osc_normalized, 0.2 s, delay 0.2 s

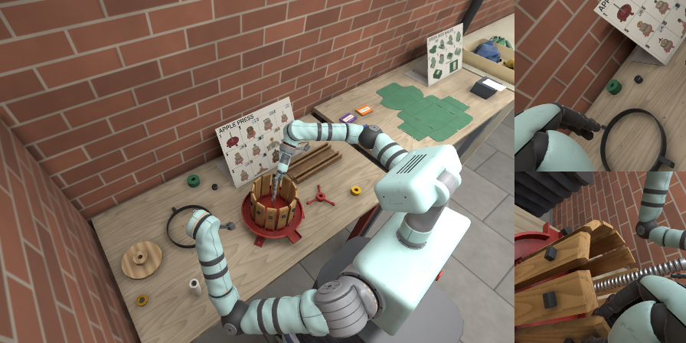R 547 -58 182, 22 19 -96, -57 82 3, 7, tips 12 29 104, 18 47 106, 4 49 105. L 524 318 242, 0 0 -100, -96 30 0, 81, tips 13 10 103, 18 -89 104, 3 -90 105. Base. Camera 79 527 1092, 46 -46 -76, -68 -73 3

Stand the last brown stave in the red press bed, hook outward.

[0.000, 0.000, 0.000, 0.000, 0.000, 0.000, 1.00, 0.001, -0.023, 0.010, 0.002, 0.013, 0.005, 0.000, 0.000, 0.000, 0.008, -0.007, -0.014, 0.007, 0.006, -0.056, -1.00, 0.000, -0.016, 0.003, 0.000, 0.016, 0.003, 0.000, 0.019, 0.000, 0.000, 0.000, 0.000]
